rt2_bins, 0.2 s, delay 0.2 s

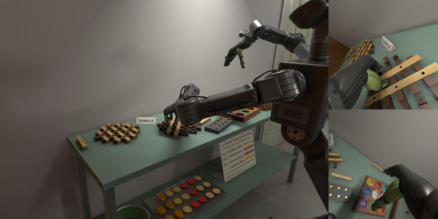R 463 -103 328, 1 0 -100, 100 0 1, 96, tips 15 -12 123, 21 106 124, 4 106 125, -13 107 122, -28 104 102. L 552 283 34, 5 -4 -100, -75 -66 -1, 6, tips 15 -32 124, 16 -60 125, 6 -45 63, -10 -42 56, -22 -42 51. Base. Camera -297 968 484, 76 -57 -32, -60 -80 0

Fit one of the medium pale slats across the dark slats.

0 128 128 128 128 128 128 0 128 128 128 128 128 128 128 128 128 128 128 128 128 128 128 128 128 127 128 128 128 255 128 128 128 128 128 128 128 128 128 128 128 128 128 128 128 128 128 128
